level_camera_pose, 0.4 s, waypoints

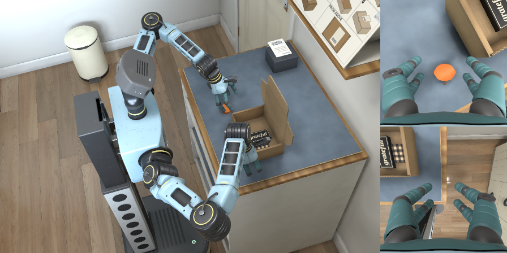R 97 1260 795, 20 98 5, 26 0 -97, 40, tips 18 -28 131, 19 28 131, -19 28 131, -19 -28 131. L 42 1349 1189, 39 91 -11, -27 0 -96, 80, tips 18 48 131, 19 -48 131, -19 -48 131, -19 48 131. Base. Camera 1422, -8 78 62, 100 10 0
R524815449520598505526500403040t500500500i500500500m500500500r500500500 L510837547539591489473500404080t500500500i500500500m500500500r500500500 B500500500

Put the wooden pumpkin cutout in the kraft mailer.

Rm500500501r500499500 L511847546541591489474500403081i500500499
